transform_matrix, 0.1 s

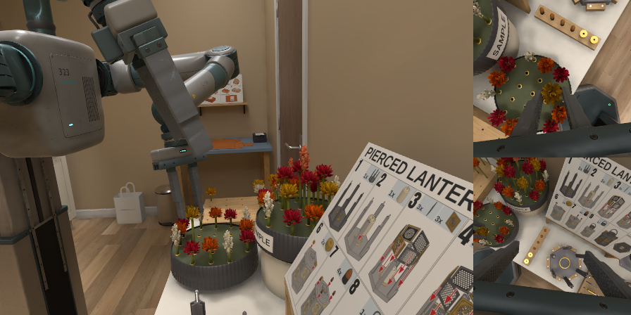R 515 -391 417, 34 16 -93, 43 -90 0, 128. L 436 -113 185, 14 -15 -98, -74 -67 -1, 38. Base. Camera 613 -779 475, -8 97 -23, 100 7 -5
right matrix: 0.834 0.433 0.341 0.515 0.401 -0.901 0.163 -0.391 0.379 0.001 -0.926 0.417; gripper: 0.128
left matrix: 0.653 -0.744 0.144 0.436 -0.728 -0.669 -0.151 -0.113 0.209 -0.006 -0.978 0.185; gripper: 0.038
base: 0.000 0.000 0.000

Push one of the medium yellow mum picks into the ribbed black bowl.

right matrix: 0.834 0.433 0.342 0.515 0.401 -0.901 0.163 -0.391 0.379 0.001 -0.925 0.417
left matrix: 0.652 -0.744 0.145 0.435 -0.728 -0.668 -0.152 -0.114 0.210 -0.006 -0.978 0.158; gripper: 0.032
